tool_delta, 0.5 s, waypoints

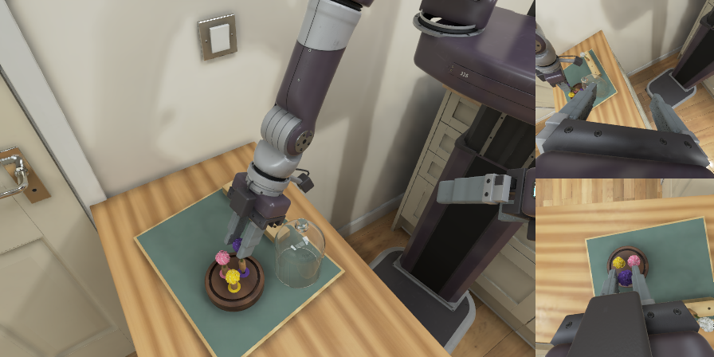R -56 517 346, -37 87 -31, -65 0 76, 27. L 275 351 298, -29 73 62, 93 37 0, 94. Camera 651, -1 71 70, 100 1 0

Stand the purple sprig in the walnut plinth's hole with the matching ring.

R490500517500500500498 L500500500
